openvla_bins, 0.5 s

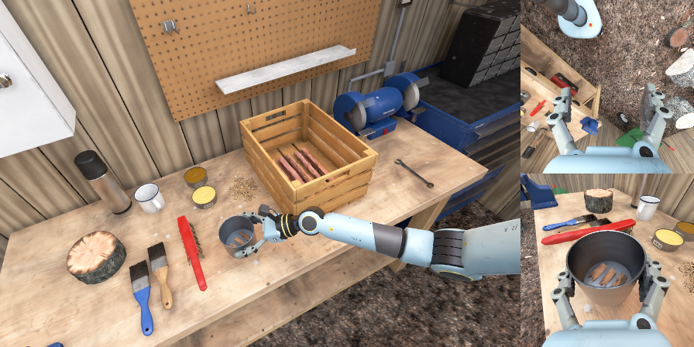R -66 188 791, -89 28 37, 3 -76 65, 96. L 13 412 -25, 9 70 71, -33 69 -64, 104. Camera 771, -9 -70 -71

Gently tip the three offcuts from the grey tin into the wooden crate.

128 53 85 164 135 83 195 128 128 128 128 128 128 255
